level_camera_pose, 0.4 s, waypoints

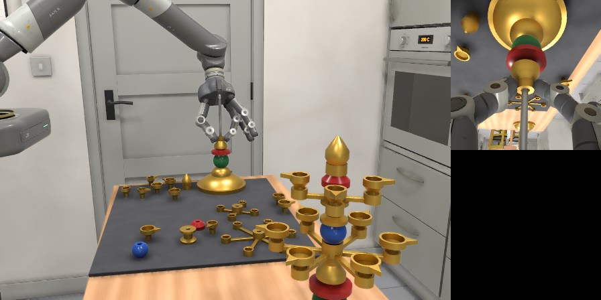R -19 269 1225, 9 89 -44, 98 0 19, 15, tips 0 -21 175, 30 98 175, 0 18 178, -30 95 176. Base. Camera 438, 0 25 97, 100 2 0
R495567556509589456598500519015t500500500i500500500m500500500r500500500 B500500500

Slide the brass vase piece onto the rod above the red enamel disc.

R495567556509589456598500519017t500498500m500502500 B501500500
